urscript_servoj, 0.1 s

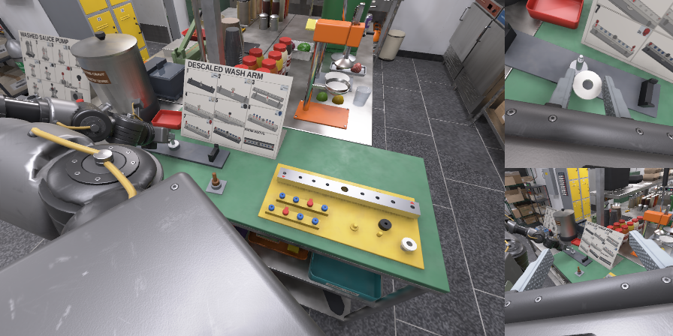R joints 111 38 -55 143 -40 -11 -47, 324 11 581, 20 97 -10, 97 -19 15, 110. L joints 73 122 -113 124 -9 -35 -72, 250 707 123, 54 49 -68, 67 -75 0, 40. Torso joints 816. Base. Head 50 49. Camera 100 60 629, 43 50 -75, 76 -64 0
servoj([1.9414, 0.6709, -0.9619, 2.4954, -0.6954, -0.1901, -0.8206]) # right
rq_move(0) # right
servoj([1.2820, 2.1344, -1.9714, 2.1563, -0.1512, -0.6086, -1.2492]) # left
rq_move(163) # left
set_torso([0.816])
set_base([0.000, 0.000, 0.0000])
set_head([0.8702, 0.8517])

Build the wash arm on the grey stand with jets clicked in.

servoj([1.9393, 0.6714, -0.9624, 2.4940, -0.6951, -0.1898, -0.8232]) # right
servoj([1.3171, 2.1448, -2.0494, 2.1341, -0.0612, -0.6342, -1.2988]) # left
rq_move(253) # left
set_base([0.000, 0.000, 0.0004])
